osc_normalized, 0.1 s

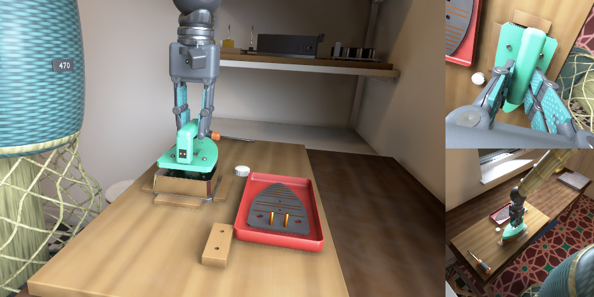R 568 -70 136, 1 -1 -100, -99 -16 0, 25. Camera 798 -593 280, -29 90 -31, 94 32 5

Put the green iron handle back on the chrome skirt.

[0.000, -0.002, -0.034, 0.000, 0.000, 0.000, 1.00]
